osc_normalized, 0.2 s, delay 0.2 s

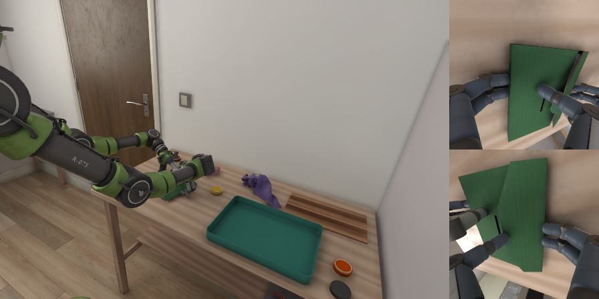R 644 5 783, -4 40 -91, 9 -91 -41, 49, tips 0 -32 130, 12 34 131, -12 34 131. L 670 101 771, 4 -36 -93, 8 -93 37, 40, tips 0 28 129, 12 -29 130, -12 -29 131. Base. Camera 77 -767 1412, 68 61 -41, 68 -73 6

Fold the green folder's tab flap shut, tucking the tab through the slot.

[-0.002, 0.003, 0.001, 0.000, 0.000, 0.000, 0.46, 0.000, 0.000, 0.000, 0.000, 0.000, 0.000, 0.000, 0.000, 0.000, 0.000, 0.000, 0.000, 0.000, 0.000, 0.000, 0.40, 0.000, 0.000, 0.000, 0.000, 0.000, 0.000, 0.000, 0.000, 0.000, 0.000, 0.000, 0.000]
